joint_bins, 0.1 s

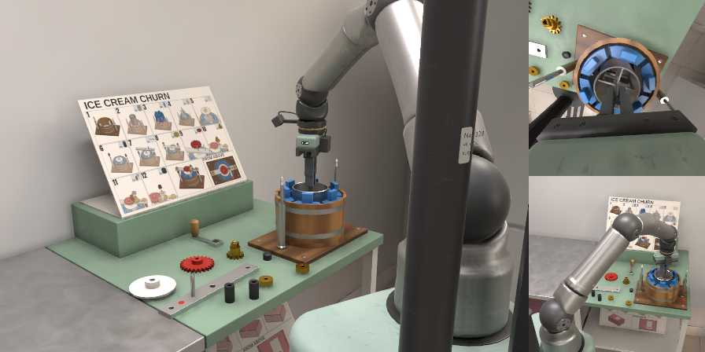R joints 24 45 16 80 -13 57 -49, 633 -146 155, 0 0 -100, 69 -72 0, 9. Torso joints 573. Base. Camera -409 505 512, 86 -43 -27, -45 -89 -1

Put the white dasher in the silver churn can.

128 128 128 128 128 128 130 56 128 128 128 128
